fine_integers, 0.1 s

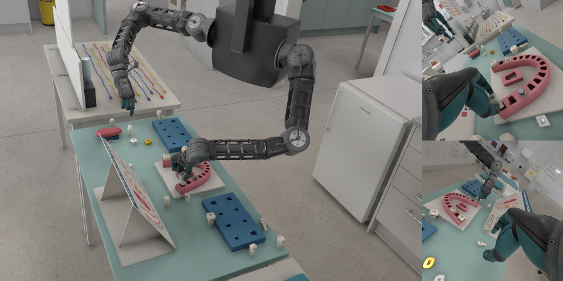R 414 -318 240, 0 1 -100, 48 88 1, 29, tips 15 17 124, 15 77 125, 6 44 74, -10 40 66. L 458 21 92, 0 0 -100, 28 96 0, 13, tips 15 -28 124, 15 -66 125, 7 -44 63, -10 -43 56. Base. Camera 1443 750 1082, -71 -44 -55, -58 81 9
41409,-31795,24029,-7839,-30421,-89,2861,1519,1651,12430,1531,7673,12529,611,4351,7433,-983,4013,6595,45822,2061,9181,4366,31100,-29,1269,1523,-2757,12417,1522,-6622,12517,660,-4431,6296,-988,-4278,5559,0,0,0

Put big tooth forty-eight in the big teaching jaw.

41409,-31803,24033,-7840,-30421,-88,2856,1518,1696,12437,1532,7679,12526,608,4357,7464,-982,4010,6530,45822,2061,8681,4367,31098,-29,0,1616,-3924,12136,1721,-5477,12237,662,-4436,6292,-986,-4281,5552,-3,-2,0
